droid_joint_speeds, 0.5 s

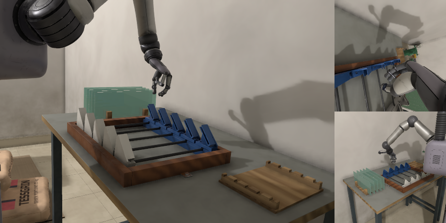R joints 135 9 16 97 -51 -72 122, 458 -196 958, -27 8 -96, 1 -100 -9, 14, tips 13 26 104, 20 53 105, 5 53 105, -8 34 56. Torso joints 783. Base. Camera -372 -753 1113, 83 51 -22, 54 -84 7

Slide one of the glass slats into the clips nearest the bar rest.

[0.06, -0.14, 0.25, 0.14, -0.43, 0.39, -0.40, 0.82, 0.000, 0.000, 0.000, 0.000, 0.000, 0.000, 0.000, 0.000, 0.000, 0.000, 0.000, 0.000, -0.001, 0.000, 0.000, 0.000]
